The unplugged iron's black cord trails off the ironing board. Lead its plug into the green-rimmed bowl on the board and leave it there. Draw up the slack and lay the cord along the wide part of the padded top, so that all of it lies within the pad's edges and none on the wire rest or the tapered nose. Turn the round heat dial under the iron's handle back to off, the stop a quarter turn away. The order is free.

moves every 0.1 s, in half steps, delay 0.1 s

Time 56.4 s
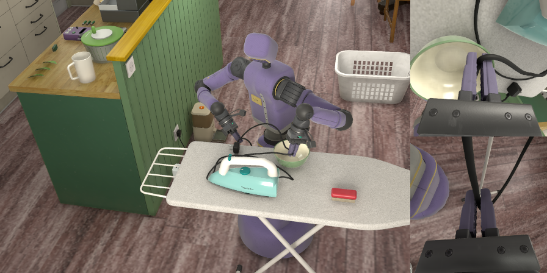C538 R506845676549571449460466415005e465818754 L552807602474595484405471484005e606792633

R476440501539554492500 L501500502494520496500
R477444498536556491500 L501500502493522495500
R478446495533558490500 L501500502493522495500
R476448492533558490500 L502500504494520496500
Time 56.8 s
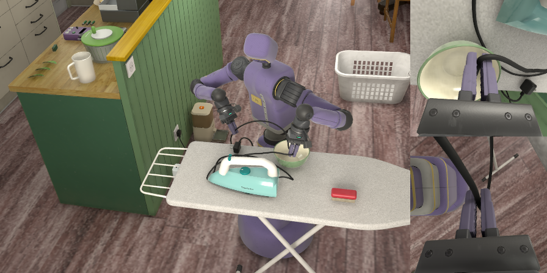C538 R500833676532582453426491433005e460812746 L552808601475595484403475502005e606792633

R473452486529560490500 L504500503494520496500e494506496
R471456481524562490500 L503500501494522496500
R469460477519564489500 L501498502494522496500
R468468471515564490500 L501498502494522496500
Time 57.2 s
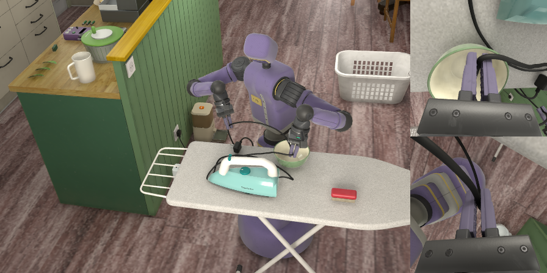C538 R494822672519590460404508473005e457805734 L553808601475595484404478519005e606793632

R467474465514564491500 L502500504494522496500
R466478461509566491500 L503500501494520496500
R465480459505568493500 L503500501494520496500
R466484457503566492500 L501500502494522496500
